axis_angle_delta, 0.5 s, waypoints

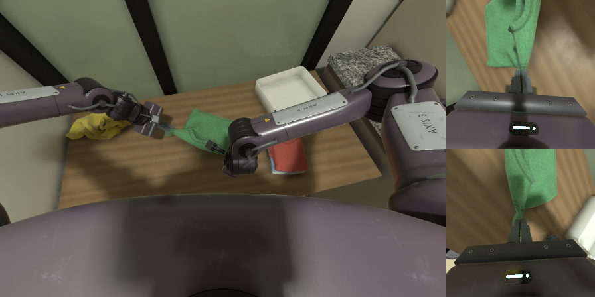R 380 -29 117, 45 8 -89, 84 -39 39, 3. L 501 221 122, 23 -40 -89, -84 39 -39, 3. Base. Head 0 64. Camera 118 1 724, 43 0 -90, 0 -100 0

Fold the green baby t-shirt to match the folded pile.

right position: -3.0 1.3 -2.6; rotation: -0.95 0.03 -0.30 0.9; gripper: 0.0
left position: -3.1 1.4 -2.6; rotation: 0.28 -0.84 0.46 1.1; gripper: 0.0
base: 0.0 0.0 0.0
